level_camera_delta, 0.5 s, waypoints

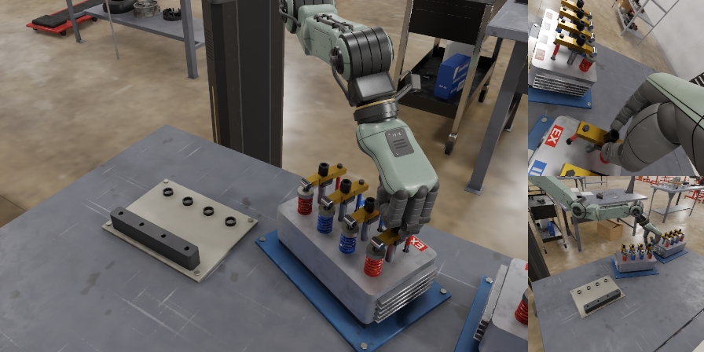R 205 509 545, -3 100 -2, 41 -1 -91, 9, tips 19 36 149, 21 77 150, 8 52 89, -13 49 79. Base. Camera 703, 0 61 79, 100 1 0

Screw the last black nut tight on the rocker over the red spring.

R500500499500500500491t500508500i501492500m500500500r500500500 B500500500
